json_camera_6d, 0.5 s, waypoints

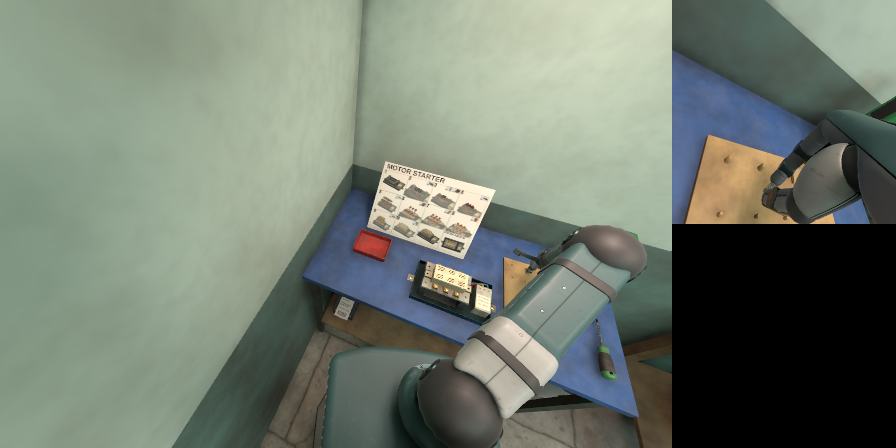R 720 166 929, 5 61 79, 78 -51 35, 0, tips 15 35 124, 16 56 126, 7 44 67. Base. Camera 906, 0 -63 -78
{"arm": {"position": [0.720, 0.166, 0.929], "rotation": [-0.620, -0.602, 0.504, 0.784, -0.511, 0.353], "gripper": 0.000, "thumb": [0.015, 0.035, 0.124], "index": [0.016, 0.056, 0.126], "middle": [0.007, 0.044, 0.067]}, "base": [0.000, 0.000, 0.000]}

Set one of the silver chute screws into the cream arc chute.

{"arm": {"position": [0.527, 0.191, 0.883], "rotation": [-0.732, -0.524, 0.435, 0.680, -0.596, 0.427], "gripper": 0.000, "thumb": [0.016, 0.041, 0.123], "index": [0.017, 0.050, 0.124], "middle": [0.007, 0.044, 0.068]}, "base": [0.000, 0.000, 0.000]}
